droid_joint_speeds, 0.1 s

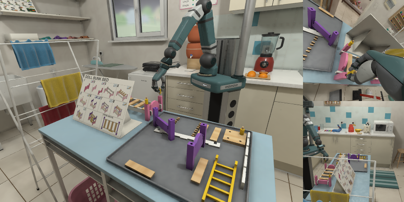R joints -5 7 136 8 -2, 463 51 152, -13 -3 -99, 98 11 -13, 9, tips 16 36 124, 22 58 125, 4 61 126. Torso joints 637. Base. Camera 850 930 462, -32 -87 -37, -93 36 -4

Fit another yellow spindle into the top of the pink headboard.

[-0.01, -0.02, 0.07, -0.12, -0.03, 1.00, 0.000, 0.000, 0.000, 0.000, 0.000, 0.000, 0.000, 0.000, 0.000, 0.000, 0.000, 0.000, 0.00]
